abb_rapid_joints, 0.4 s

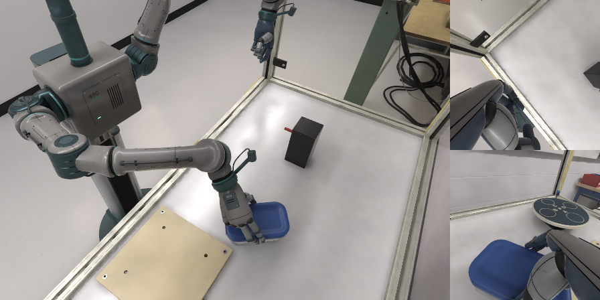R joints 101 11 81 55 45 78 -95, 762 -17 1027, 30 41 -86, 69 -72 -10, 92, tips 15 -4 122, 24 103 119, 6 102 123, -8 28 64, -17 31 56. L joints 169 22 -31 77 39 -109 97, 451 430 1175, 12 -81 -57, 6 -57 82, 10, tips 18 -27 104, 18 -68 105, 6 -36 86, -9 -31 79, -18 -32 70. Torso joints 784. Camera 913 -362 1715, -40 53 -75, 78 62 2
T_ROB_R: MoveAbsJ [100.6,11.2,81.3,54.5,45.5,78.3,-94.6], vmax, fine, tool0;
T_ROB_R: g_MoveTo 91.9;
T_ROB_R: Set_thumb [15.5,-4.3,122.5];
T_ROB_R: Set_index [23.5,102.9,119.3];
T_ROB_R: Set_middle [5.8,102.5,122.8];
T_ROB_R: Set_ring [-7.7,28.4,64.1];
T_ROB_R: Set_little [-16.6,30.9,56.4];
T_ROB_L: MoveAbsJ [169.2,21.9,-31.3,77.1,38.9,-108.8,97.1], vmax, fine, tool0;
T_ROB_L: g_MoveTo 10.1;
T_ROB_L: Set_thumb [17.5,-26.9,103.7];
T_ROB_L: Set_index [17.5,-68.2,105.2];
T_ROB_L: Set_middle [6.5,-35.8,86.2];
T_ROB_L: Set_ring [-9.1,-31.4,78.7];
T_ROB_L: Set_little [-18.5,-32.1,70.4];
Set_torso [783.6];

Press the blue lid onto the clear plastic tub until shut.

T_ROB_R: MoveAbsJ [99.4,12.0,81.3,55.6,45.3,77.0,-93.1], vmax, fine, tool0;
T_ROB_R: g_MoveTo 77.1;
T_ROB_R: Set_thumb [14.5,21.7,122.5];
T_ROB_R: Set_index [23.5,89.9,122.3];
T_ROB_R: Set_middle [6.0,87.3,123.8];
T_ROB_R: Set_ring [-7.9,28.5,62.4];
T_ROB_R: Set_little [-15.9,31.0,57.2];
T_ROB_L: MoveAbsJ [169.3,21.8,-31.3,77.2,38.8,-108.8,97.1], vmax, fine, tool0;
T_ROB_L: g_MoveTo 10.5;
T_ROB_L: Set_thumb [17.5,-27.0,104.2];
T_ROB_L: Set_index [17.4,-68.0,105.2];
T_ROB_L: Set_middle [6.5,-35.9,86.5];
T_ROB_L: Set_ring [-9.2,-31.2,78.3];
T_ROB_L: Set_little [-18.1,-32.4,71.0];
